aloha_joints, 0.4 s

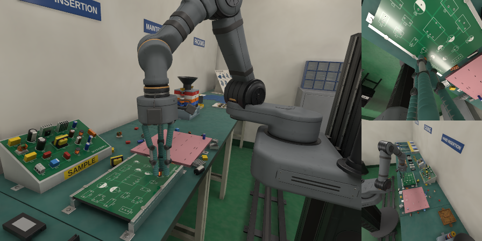R joints 11 -64 22 116 -8 53 -47, 379 229 68, -9 0 -100, 99 -13 -9, 17. Torso joints 661. Base. Camera 152 669 353, 36 -89 -28, -92 -39 5
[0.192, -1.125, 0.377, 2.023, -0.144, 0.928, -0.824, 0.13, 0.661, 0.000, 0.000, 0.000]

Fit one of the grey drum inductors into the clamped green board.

[0.182, -1.098, 0.432, 1.985, -0.133, 0.893, -0.784, 0.11, 0.661, 0.000, 0.000, 0.000]
